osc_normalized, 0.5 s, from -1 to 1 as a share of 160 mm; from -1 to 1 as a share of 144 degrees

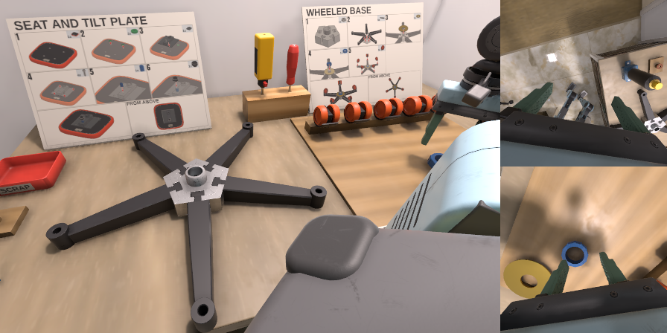R 138 -662 64, 1 2 -100, 99 12 1, 58. L 502 265 275, 0 -1 -100, 44 -90 1, 110. Base. Head -52 40. Camera 207 -67 361, 47 -60 -65, -79 -62 0

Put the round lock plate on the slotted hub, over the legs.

[-0.535, -0.381, -0.023, 0.001, 0.001, -0.194, -0.06, 0.000, 0.000, 0.000, 0.000, 0.000, 0.000, -1.00, 0.000, 0.000, 0.000, 0.000, 0.000]
